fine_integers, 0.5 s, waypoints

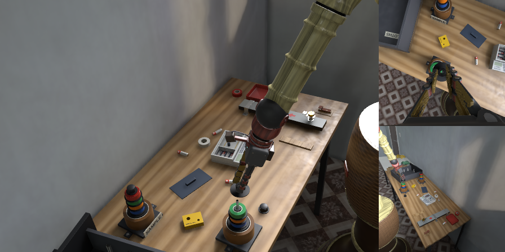R 554 232 219, 31 0 -95, 2 -100 0, 22. Base. Camera 489 1043 1082, 19 -77 -61, -98 -15 -11
55391,23224,21896,31017,368,4915,2232,0,0,0

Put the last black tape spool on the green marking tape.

56152,25742,20361,31114,898,4977,1457,-86,-15,0
